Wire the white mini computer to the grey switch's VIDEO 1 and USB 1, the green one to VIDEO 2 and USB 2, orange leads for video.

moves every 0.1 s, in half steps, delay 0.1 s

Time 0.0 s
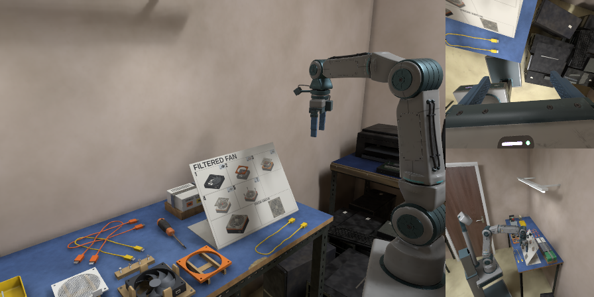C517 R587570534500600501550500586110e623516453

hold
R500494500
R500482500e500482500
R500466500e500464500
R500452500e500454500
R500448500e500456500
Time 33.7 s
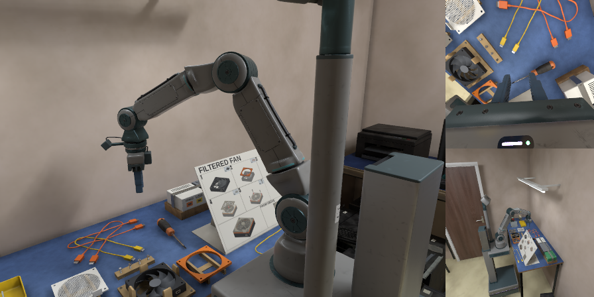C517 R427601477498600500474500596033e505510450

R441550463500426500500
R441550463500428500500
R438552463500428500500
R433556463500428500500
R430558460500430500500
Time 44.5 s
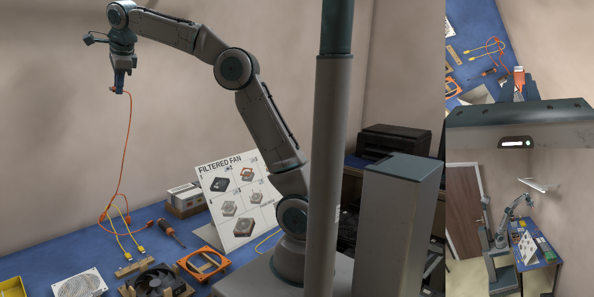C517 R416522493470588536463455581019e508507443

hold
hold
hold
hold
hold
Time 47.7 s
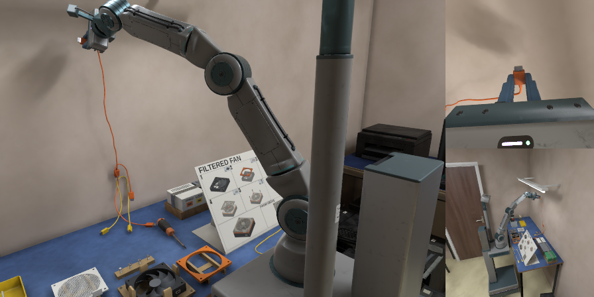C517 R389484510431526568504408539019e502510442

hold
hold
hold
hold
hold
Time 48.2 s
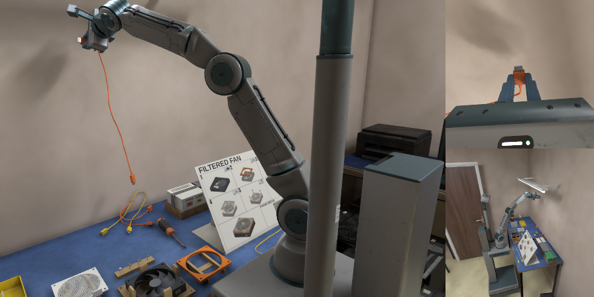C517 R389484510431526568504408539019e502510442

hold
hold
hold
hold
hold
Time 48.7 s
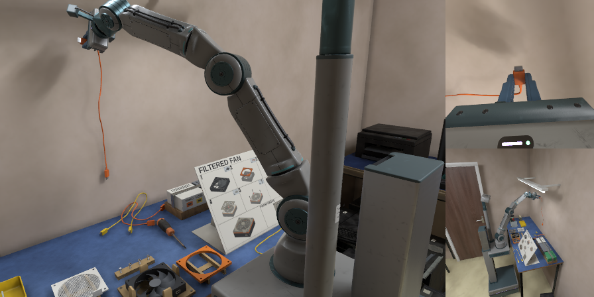C517 R389484510431526568504408539019e502510442

hold
hold
hold
hold
hold
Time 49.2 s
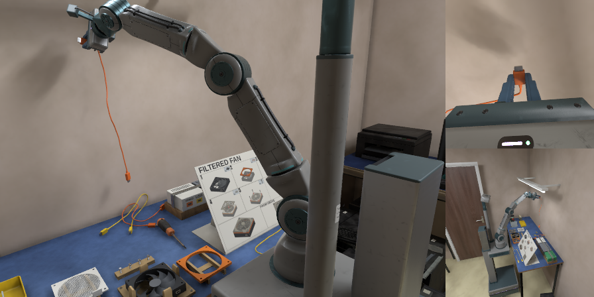C517 R389484510431526568504408539019e502510442

hold
hold
hold
hold
hold
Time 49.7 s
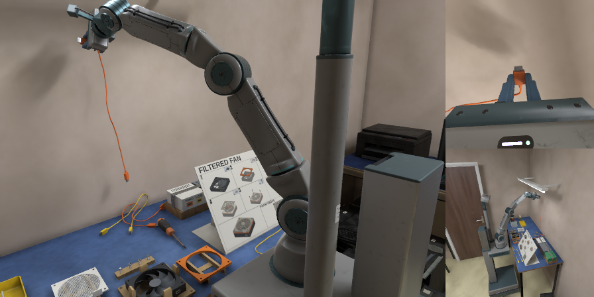C517 R389484510431526568504408539019e502510442

hold
hold
hold
hold
hold
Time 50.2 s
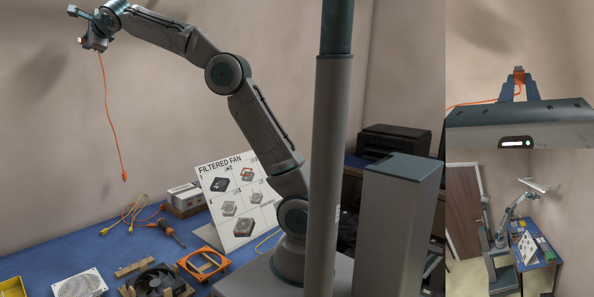C517 R389484510431526568504408539019e502510442

hold
hold
hold
hold
hold
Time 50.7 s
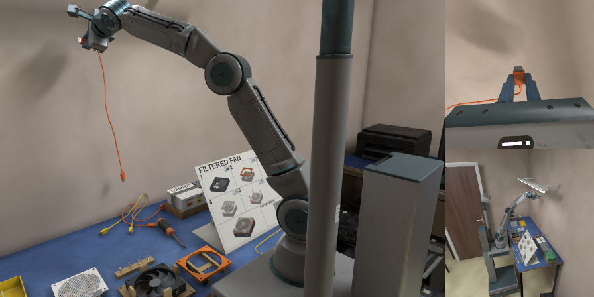C517 R389484510431526568504408539019e502510442

hold
hold
hold
hold
hold
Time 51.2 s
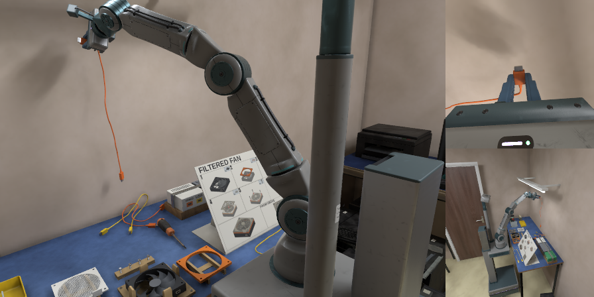C517 R389484510431526568504408539019e502510442

hold
hold
hold
hold
hold
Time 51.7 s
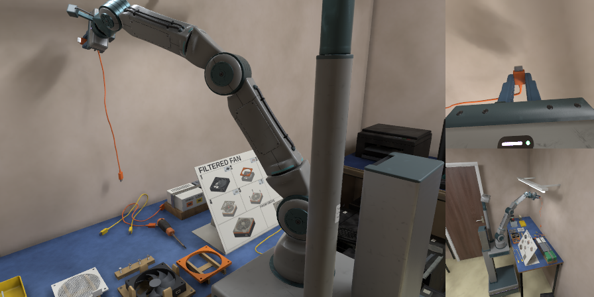C517 R389484510431526568504408539019e502510442

hold
hold
hold
hold
hold
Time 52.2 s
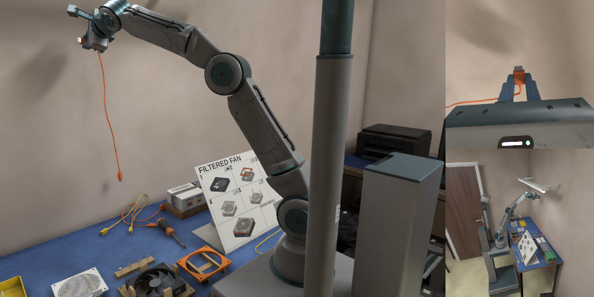C517 R389484510431526568504408539019e502510442

hold
hold
hold
E500507
E500529
E500561
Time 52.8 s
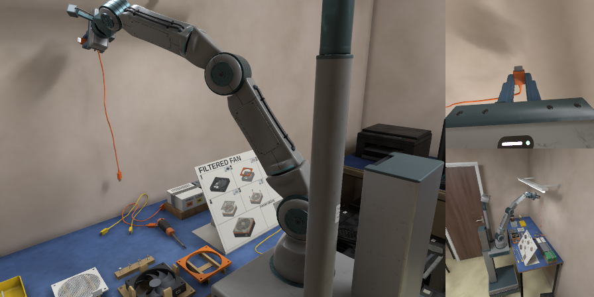C517 R389484510431526568504408539019e502510442

E500589
E500601
E500591
E500561
hold
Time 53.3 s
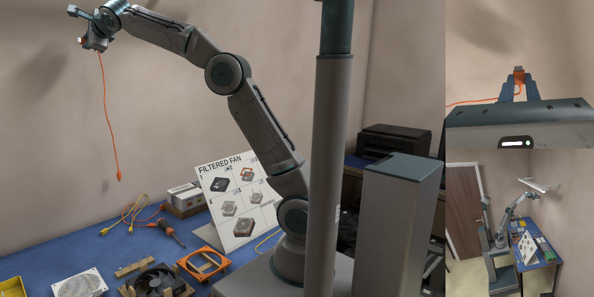C517 R389484510431526568504408539019e502510442

hold
hold
hold
hold
hold
R506522477496500495500
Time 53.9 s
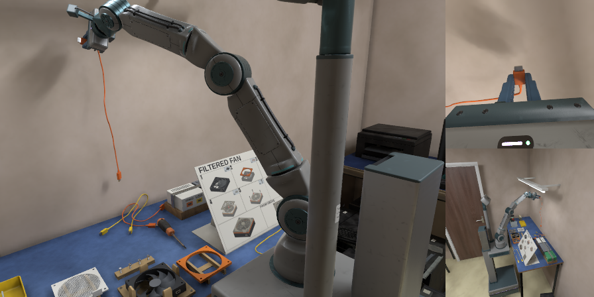C517 R389484510431526568504408539019e502510442

R510546451490500490500
R517560428486500485500
R520570421481500482500
R519578418478502482500
R521580419473506483500
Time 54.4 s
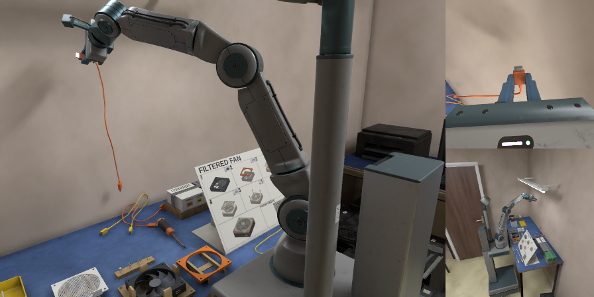C517 R392501492435543563493414551019e511504434

R526584425467510484500
R532592437463514483500
R544598455458518483500
R553598474455522480500
R562596500455524480500
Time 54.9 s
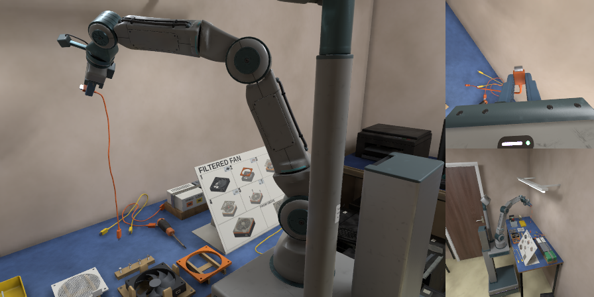C517 R401522478449568553491435575019e514502431

R565594519456526479500
R568590531458530480500
R568586536461532479500
R568584536462534481500e495508535
R568582536463534479500
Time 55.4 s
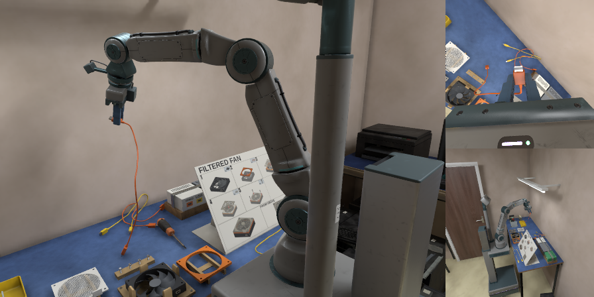C517 R418546484475591532505468595019e515502435

R569582537466534478500
R568580536467536477500
R568580536470536476500
R567580537473536476500
R565578539475534477500
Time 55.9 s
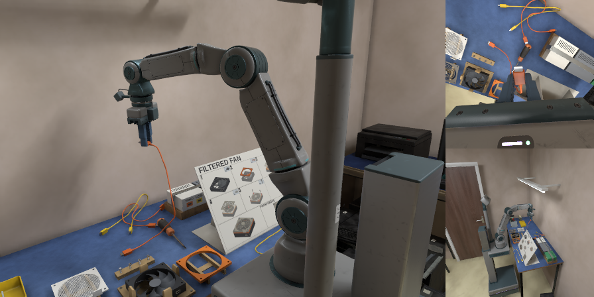C517 R436568494501600506533494594019e512506445

R565576539478534479500
R565574544486534485500
R561574546494532491500
R561572548498530496500
R560572550498528496500
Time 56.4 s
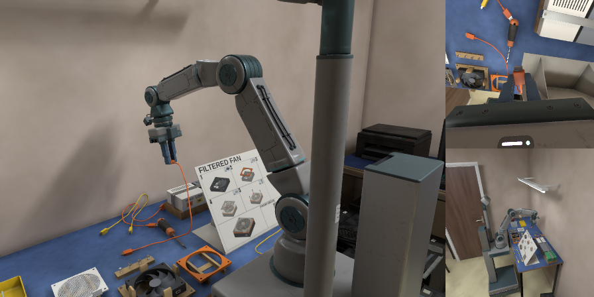C517 R454590506513599489562500579019e510511456

R561572553500526497500
R559574552500524497500
R559572552498518499500
R558570553498512499500
R561572553
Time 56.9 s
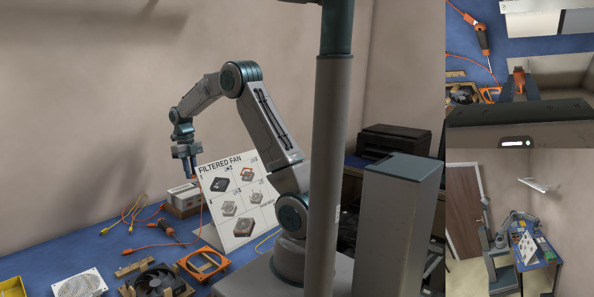C517 R470610520513598485576500566019e511515466

R561572553500502500500
R561572553
R558572553
R552566547
R545554540
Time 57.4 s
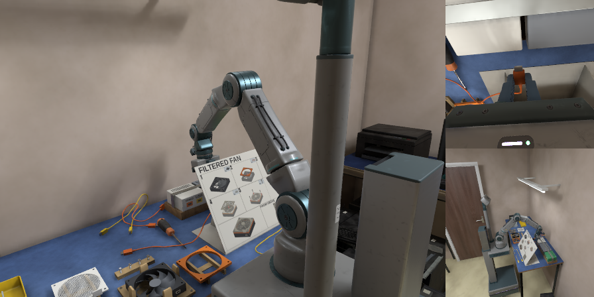C517 R484627533513598484576500565019e512522476

R534538529
R521524519
R509512509
R503504502
hold
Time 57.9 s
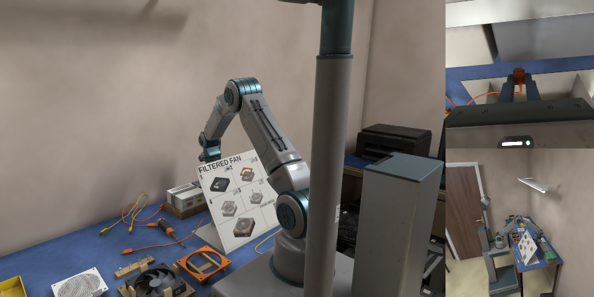C517 R491635538513598485576500565019e513527482

hold
hold
hold
R498498499
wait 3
R500514500
R500524503
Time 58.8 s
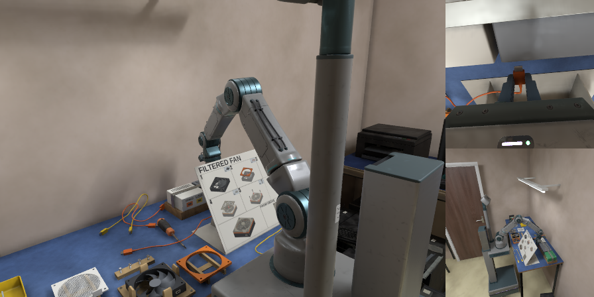C517 R490635538513598485576500565019e513527482

R497524508
R492514511
R491506509
hold
hold
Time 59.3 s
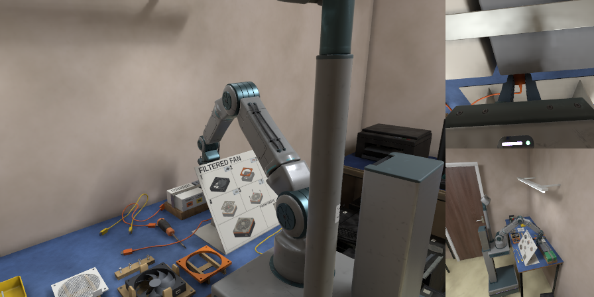C517 R489639540513598485576500565019e512530485

hold
R498498503502500501500
R495498507
R494498508502500501500
R494500508
R493500510
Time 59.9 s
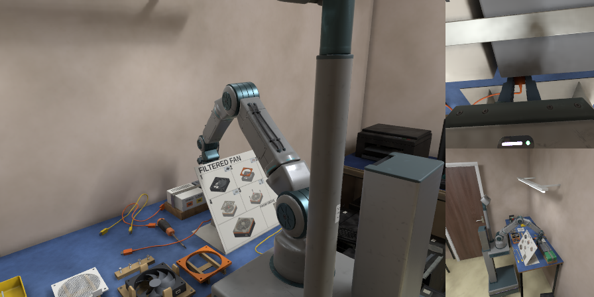C517 R488639541513598486576500565019e512531485

R489498512
R487500515503500502500
R484500518
R486500517
hold
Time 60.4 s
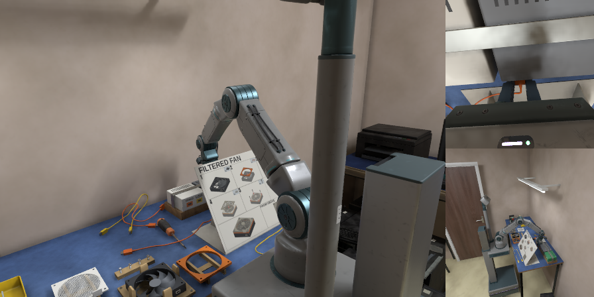C517 R487639542513598485576500565019e511533486

hold
hold
R484500518507500505500
R481500523
R480500525507500507500
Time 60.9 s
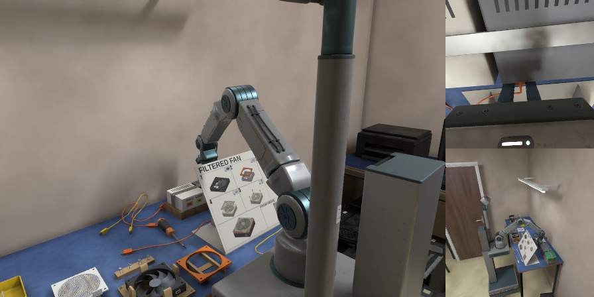C517 R487639543513598485576500565019e511533487

R476500527
hold
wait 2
R479500527
R491498513505500503500
R500498500503500500500
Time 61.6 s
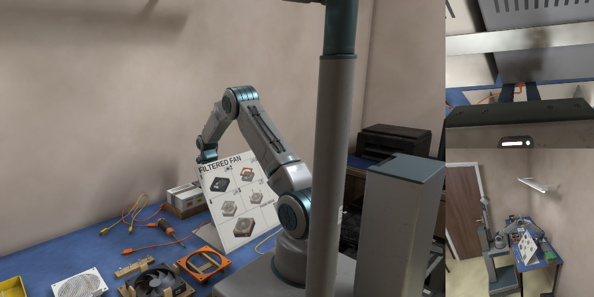C517 R487639543512598485576501565019e511533487

R502498497
hold
hold
R500498497499500502513
hold
